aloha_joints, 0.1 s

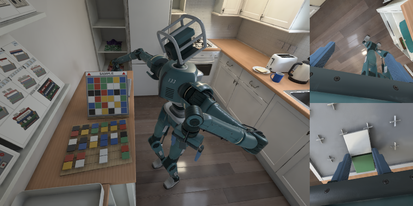R joints 100 95 -132 52 -70 65 -111, 211 -753 38, -1 -1 -100, 90 -43 -1, 46. L joints 124 97 -96 128 -75 115 -125, 272 401 296, 0 0 -100, 34 -94 0, 110. Torso joints 470. Base. Camera 605 672 876, -41 -67 -62, -87 49 4
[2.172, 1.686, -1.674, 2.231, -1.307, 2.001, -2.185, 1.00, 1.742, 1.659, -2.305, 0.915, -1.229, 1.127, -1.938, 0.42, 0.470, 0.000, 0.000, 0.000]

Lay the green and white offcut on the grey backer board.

[2.171, 1.686, -1.674, 2.231, -1.307, 2.001, -2.186, 1.00, 1.732, 1.647, -2.328, 0.906, -1.198, 1.108, -1.948, 0.35, 0.470, 0.000, 0.000, 0.000]
